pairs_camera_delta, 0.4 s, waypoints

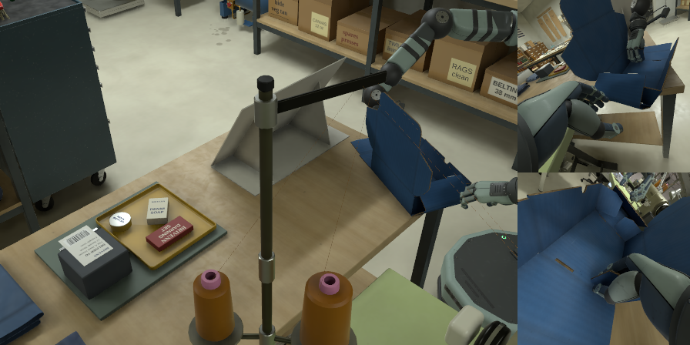R 382 -29 1620, 8 79 61, 18 59 -78, 0, tips 12 33 103, 17 42 103, 3 44 103, -11 46 101. L 545 70 1354, 2 43 90, 97 22 -12, 44, tips 13 -11 105, 18 -68 106, 3 -68 105, -11 -68 102. Base. Camera 1808, -1 -79 -61

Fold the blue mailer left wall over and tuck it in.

R: position x=+2 y=+15 z=+16 rotation rx=+1.0 ry=+0.6 rz=-0.6 thumb thumb_x=+5 thumb_y=+29 thumb_z=-17 index index_x=-1 index_y=-15 index_z=-8 middle middle_x=+1 middle_y=-6 middle_z=-3 ring ring_x=+0 ring_y=-3 ring_z=-1 | L: position x=+18 y=+19 z=+7 rotation rx=+9.4 ry=-9.9 rz=-12.1 grip=+7 thumb thumb_x=+0 thumb_y=+3 thumb_z=+0 index index_x=+0 index_y=-2 index_z=+0 middle middle_x=+0 middle_y=-3 middle_z=+0 ring ring_x=+0 ring_y=-3 ring_z=+0 | base forward=+0 left=+0 turn_left=+0.0
